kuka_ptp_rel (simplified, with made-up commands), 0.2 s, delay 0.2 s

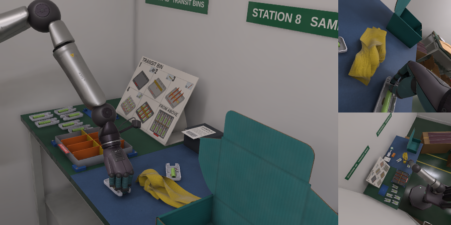R joints 12 72 -29 83 -13 18 86, 498 -361 18, 0 7 -100, -4 -100 -7, 0, tips 15 36 125, 16 55 126, 6 44 74, -10 40 66, -22 39 59. Torso joints 833. Base. Camera 36 -1185 651, 56 74 -37, 81 -59 5

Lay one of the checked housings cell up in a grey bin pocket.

PTP_REL {A1 0.03, A2 -0.91, A3 0.01, A4 0.51, A5 -0.11, A6 0.26, A7 -0.37}
SET_thumb({thumb_x 1.0, thumb_y 5.3, thumb_z -1.1})
SET_index({index_x 1.3, index_y -4.8, index_z -1.2})
SET_middle({middle_x -0.3, middle_y -0.1, middle_z -2.2})
SET_ring({ring_x 0.1, ring_y 0.1, ring_z -2.7})
SET_little({little_x 0.2, little_y -0.1, little_z -2.5})
